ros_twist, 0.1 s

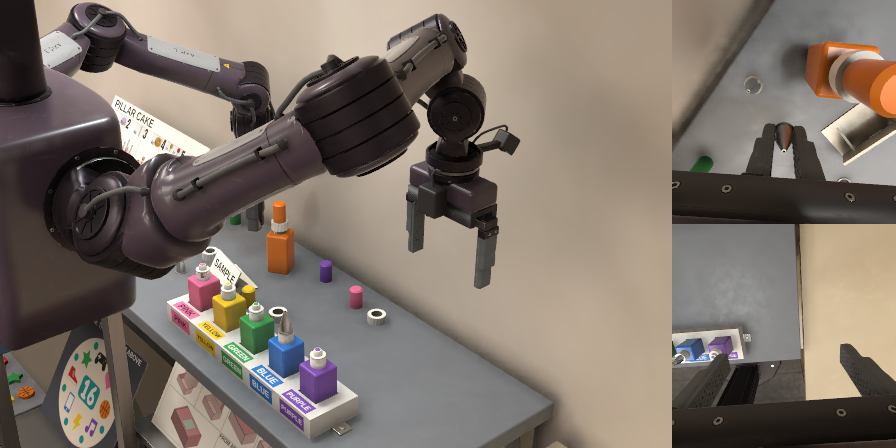R 465 -320 308, 0 0 -100, 0 -100 0, 110. L 590 309 71, 0 0 -100, -83 -56 0, 17. Base. Camera -328 -1072 920, 56 69 -46, 78 -63 0

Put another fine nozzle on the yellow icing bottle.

right_twist: {linear: {x: 0.000, y: 0.000, z: 0.000}, angular: {x: 0.00, y: 0.00, z: 0.00}}
right_gripper: {position: 0.110}
left_twist: {linear: {x: -0.020, y: -0.023, z: 0.031}, angular: {x: 0.00, y: 0.00, z: 0.00}}
left_gripper: {position: 0.013}
cmd_vel: {linear: {x: 0.000, y: 0.000}, angular: {z: 0.00}}
